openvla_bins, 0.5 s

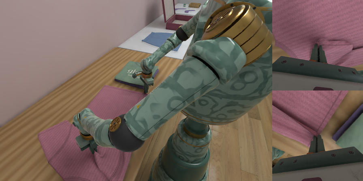R 70 2 1138, -1 80 60, -41 -55 73, 2. L -198 280 755, -1 79 61, 77 -38 51, 3. Base. Camera 725, 2 -80 -61

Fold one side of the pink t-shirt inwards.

120 134 135 128 128 128 0 121 137 138 128 130 129 7 128 128 128
